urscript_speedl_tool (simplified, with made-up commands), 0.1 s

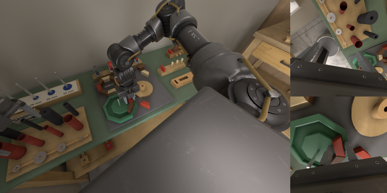R -88 548 363, 0 100 0, 88 0 47, 36. L -386 354 114, 0 100 0, 23 0 97, 110. Camera 1463, 0 82 58, 100 0 0

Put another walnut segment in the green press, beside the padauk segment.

right: speedl(in_tool([0.005, 0.002, -0.023, 0.00, 0.00, 0.00]), a=5)
right: rq_move(172)
left: speedl(in_tool([0.000, 0.000, 0.000, 0.00, 0.00, 0.00]), a=5)
left: rq_move(0)
